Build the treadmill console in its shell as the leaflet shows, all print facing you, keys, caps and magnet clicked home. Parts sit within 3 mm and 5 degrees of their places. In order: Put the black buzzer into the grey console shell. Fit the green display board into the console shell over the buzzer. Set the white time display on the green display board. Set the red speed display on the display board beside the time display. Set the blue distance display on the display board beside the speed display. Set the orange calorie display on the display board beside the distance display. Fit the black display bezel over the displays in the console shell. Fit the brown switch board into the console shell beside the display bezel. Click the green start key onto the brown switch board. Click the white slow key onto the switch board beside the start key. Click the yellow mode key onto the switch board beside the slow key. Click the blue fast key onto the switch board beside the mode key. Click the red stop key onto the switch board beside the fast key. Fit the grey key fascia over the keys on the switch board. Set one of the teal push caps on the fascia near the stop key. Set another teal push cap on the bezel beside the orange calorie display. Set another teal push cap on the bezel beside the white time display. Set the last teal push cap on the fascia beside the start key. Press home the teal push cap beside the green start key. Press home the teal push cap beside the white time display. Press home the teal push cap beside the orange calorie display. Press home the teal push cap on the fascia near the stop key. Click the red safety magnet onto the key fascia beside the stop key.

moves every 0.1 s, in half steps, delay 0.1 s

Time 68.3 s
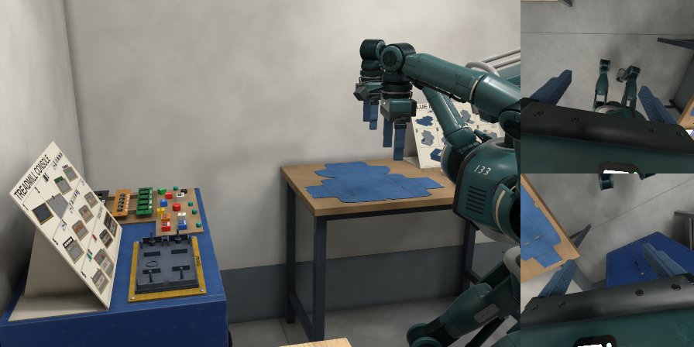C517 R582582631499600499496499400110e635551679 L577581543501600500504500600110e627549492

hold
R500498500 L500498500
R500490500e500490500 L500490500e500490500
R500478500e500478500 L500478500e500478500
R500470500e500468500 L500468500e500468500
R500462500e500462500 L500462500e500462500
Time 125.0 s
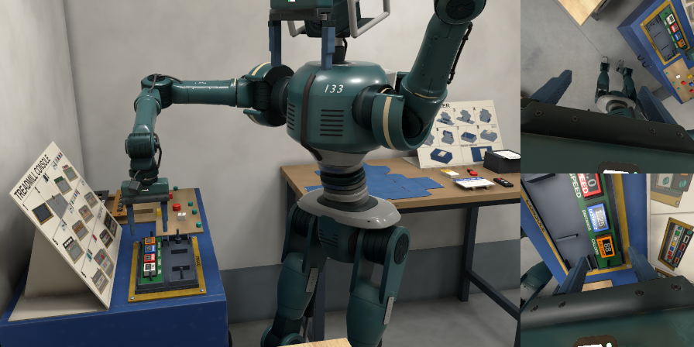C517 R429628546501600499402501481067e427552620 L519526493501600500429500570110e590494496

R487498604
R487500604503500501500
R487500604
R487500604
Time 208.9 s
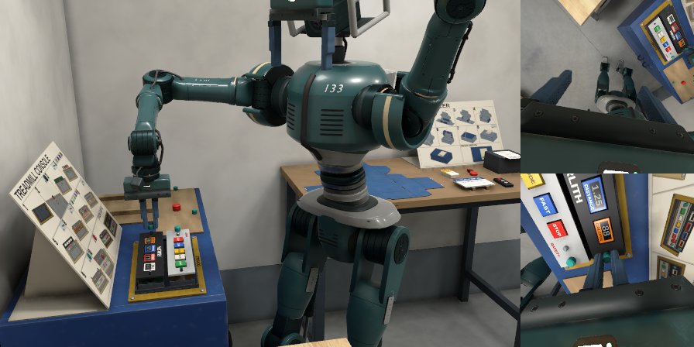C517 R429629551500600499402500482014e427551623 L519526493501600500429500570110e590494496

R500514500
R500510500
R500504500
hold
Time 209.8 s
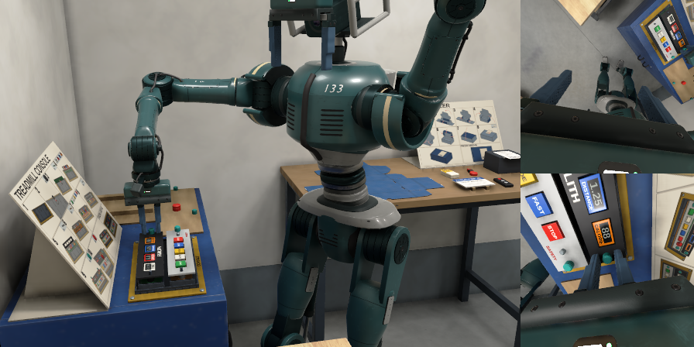C517 R429632551501600500402501482024e426552622 L519526493501600500429500570110e590494496

R501490506
R504470514
R512466535
R524480565
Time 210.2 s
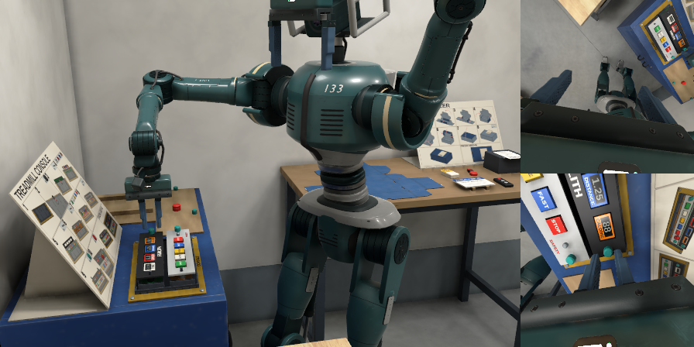C517 R430628553501600500402500482024e427551624 L519526493501600500429500570110e590494496

R531496584
R534500589e519502592
R534502589500500500500e526506595
R534502589e534516592
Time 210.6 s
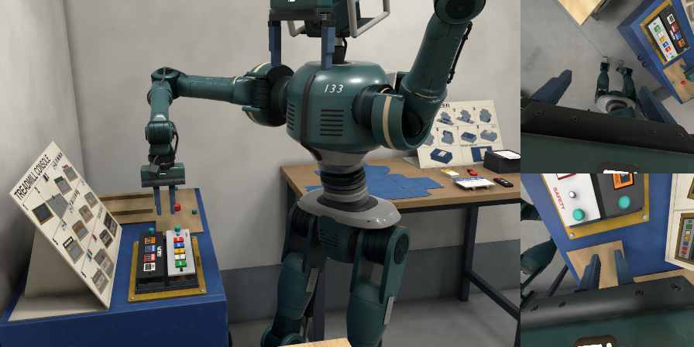C517 R437627572500600499402500482024e429551642 L519526493501600500429500570110e590494496

R534504592e542522594
R533502590e553526597
R534502592
R534502589
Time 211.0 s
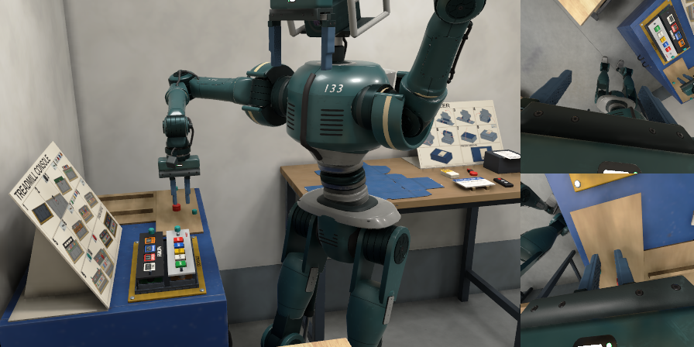C517 R444627592501600499402500481024e439555664 L519526493501600500429500570110e590494496

R530508575
R520522551
R510524527
R504514510
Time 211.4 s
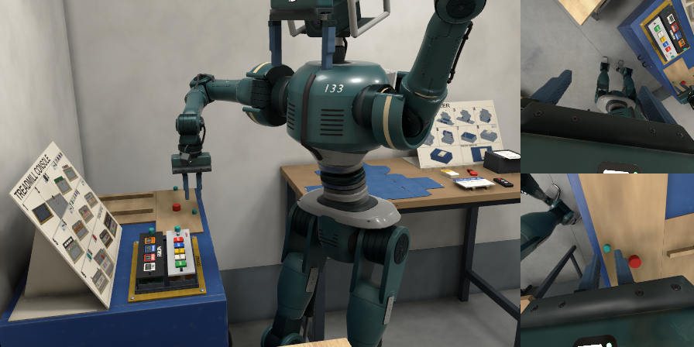C517 R449631607501600499402501481024e453560680 L519526493501600500429500570110e590494496

hold
hold
R497520499
R496542498
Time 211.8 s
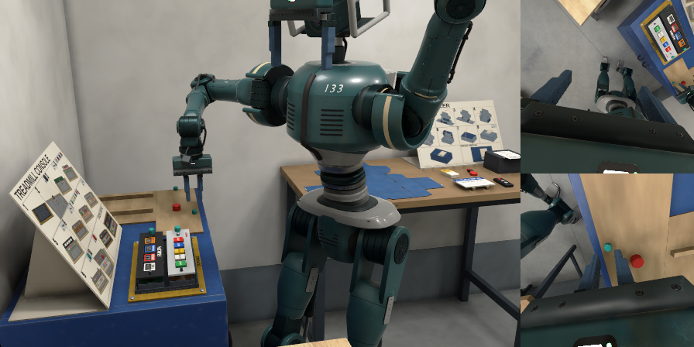C517 R450632607501600499402501481024e454560681 L519526493501600500429500570110e590494496

R499546498
R500538500
R500522500
R500506500
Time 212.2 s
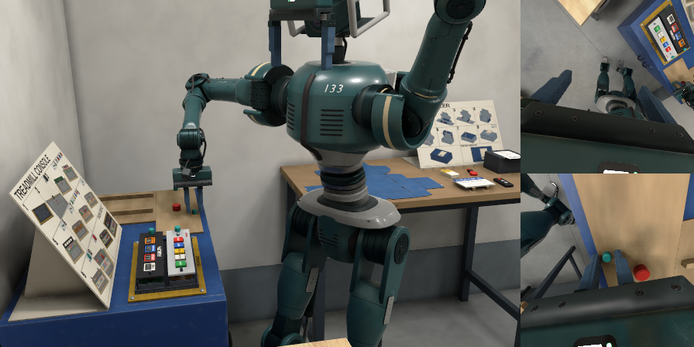C517 R449641607501600500402501481024e451560678 L519526493501600500429500570110e590494496

hold
hold
R500500500500500500476
hold
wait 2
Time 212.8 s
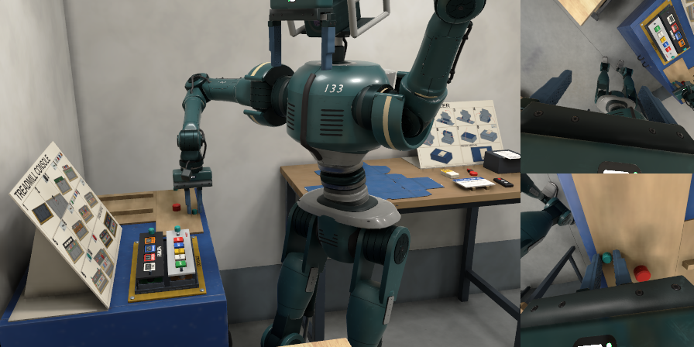C517 R449641607501600500402501482015e451560678 L519526493501600500429500570110e590494496

hold
hold
R500496500
R500474500
R500448496
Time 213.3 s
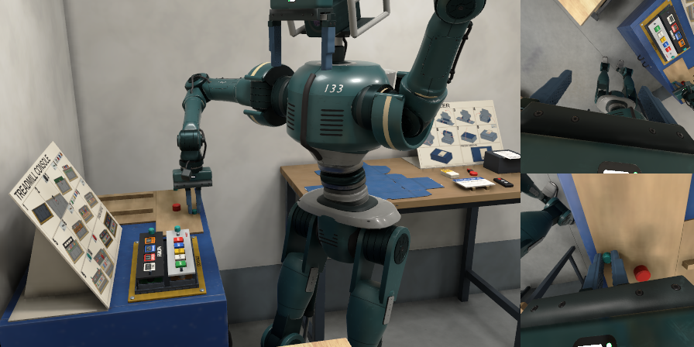C517 R449641607501600500402501481014e451560678 L519526493501600500429500570110e590494496

R497436476
R493440450
R491462421
R490490400
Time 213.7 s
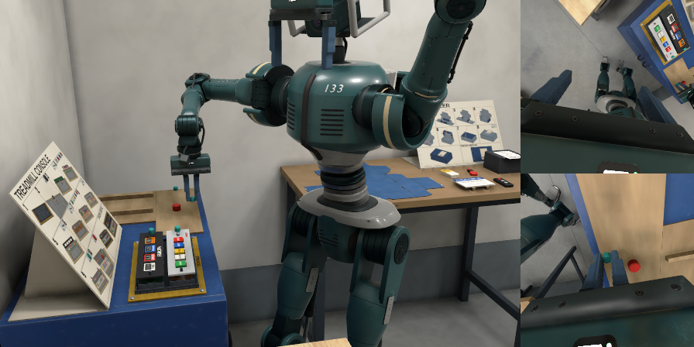C517 R449628602501600499402501481014e448559676 L519526493501600500429500570110e590494496

R489500391
R490500389
R490500389
R489500391e466484385
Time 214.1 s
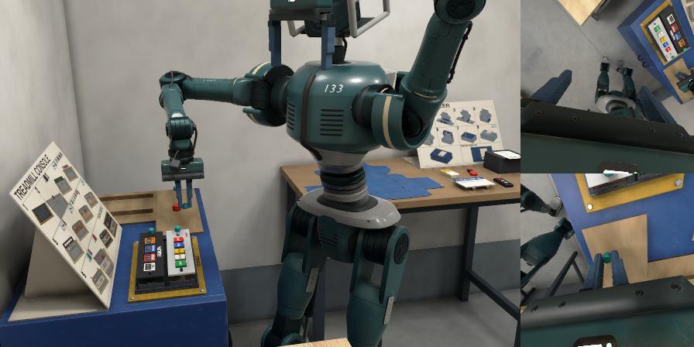C517 R447627578501600500402501482014e432554650 L519526493501600500429500570110e590494496

R490500393e477486394
R489500391e486494398
R489500391e494500400
R490498393e503498399
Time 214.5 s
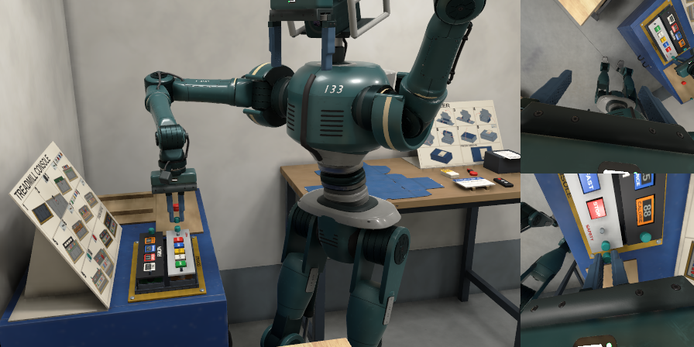C517 R444627554501600500402501482014e427552625 L519526493501600500429500570110e590494496

R489500391
R489498391
R487500392
R489502394
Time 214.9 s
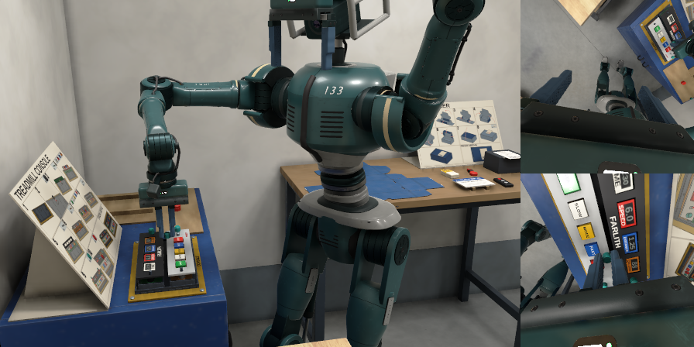C517 R443626530501600500402501482014e429553602 L519526493501600500429500570110e590495496

R487500392
R488502397
R491508416
R492512441
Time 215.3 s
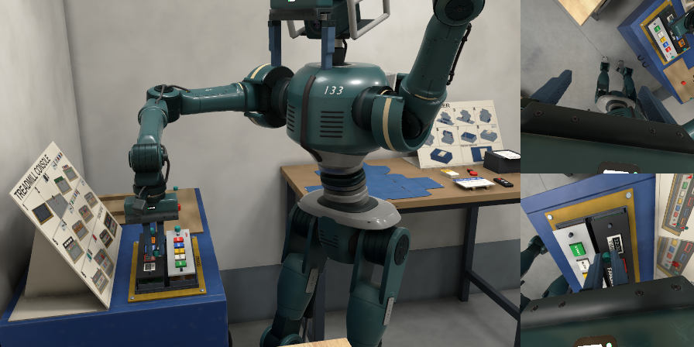C517 R440626506501600500402501482014e438557580 L519526493501600500429500570110e590495496

R494508471
R496504493
hold
hold
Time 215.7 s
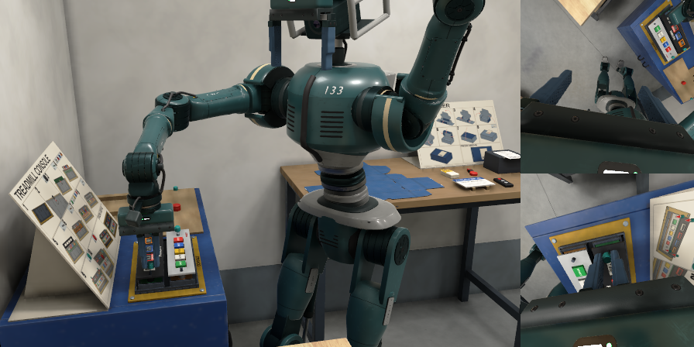C517 R440628498500600499402500481014e444559572 L519526493501600500429500570110e590495496

hold
hold
R499508498
R497516499
R497518499
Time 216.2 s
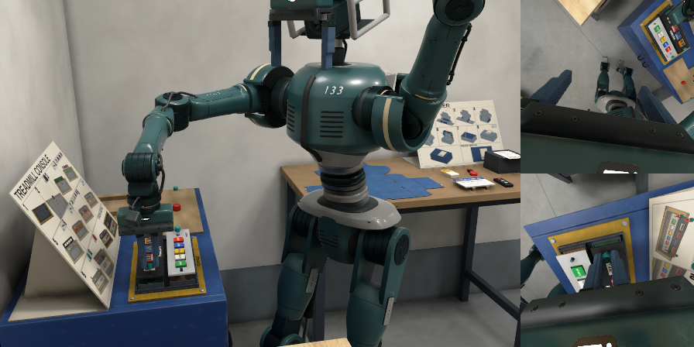C517 R439628498500600499402500481014e444560572 L519526493501600500429500570110e590495496

R500516500
hold
hold
hold
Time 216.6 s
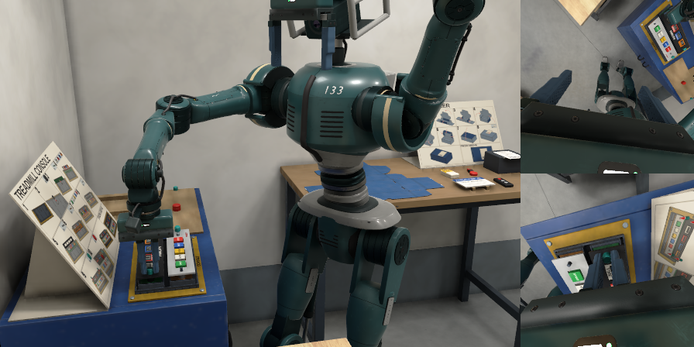C517 R439631498500600499402500481014e444561572 L519526493501600500429500570110e590495496

R500504500502500499510
hold
hold
hold
R500488507
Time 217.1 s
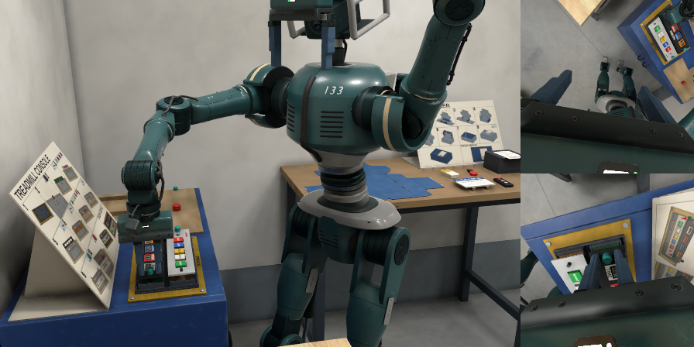C517 R439632498501600500402501481024e445562571 L519526493501600500429500570110e590495496

R498468520
R496464547
R494482581
R492496604500500500500
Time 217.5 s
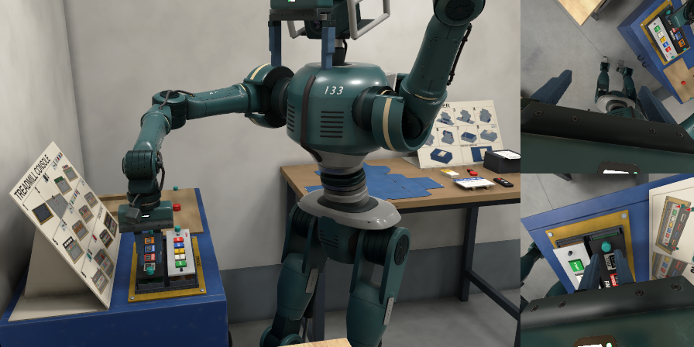C517 R439627503500600500402500481024e440558577 L519526493501600500429500570110e590495496

R492500609
R494502607500500500500
R492502609
R492500609
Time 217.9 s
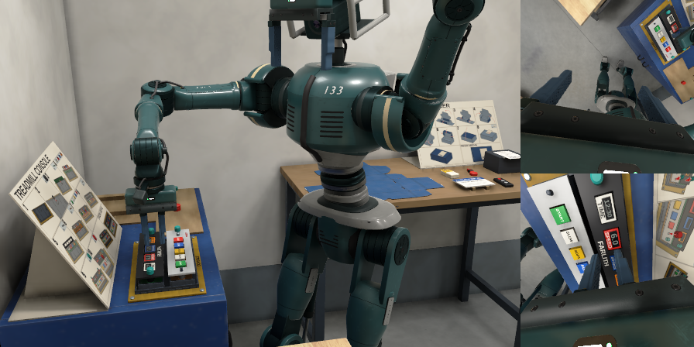C517 R437626526500600499402500481024e430555600 L519526493501600500429500570110e590495496

R493502610
R494502607e497490605
R492500609
R493500606
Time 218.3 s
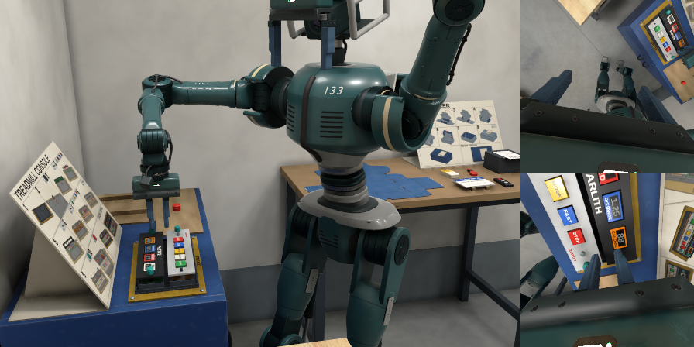C517 R435627551500600499402500482024e427553623 L519526493501600500429500570110e590495496

R492502609500500500500
R492502609
R494500607
R492500609
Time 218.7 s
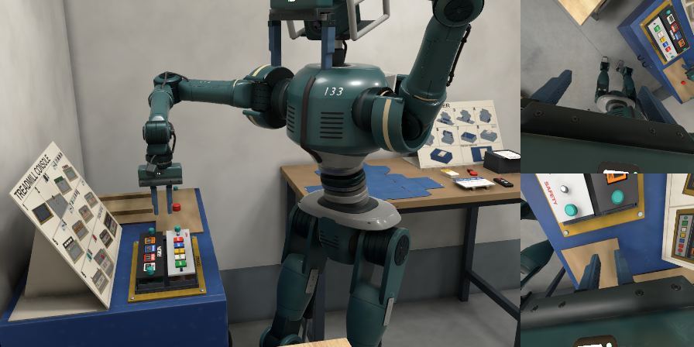C517 R433627574500600498402500481024e431555648 L519526493501600500429500570110e590495497

R491502607
R494502607
R494500607
R493500610
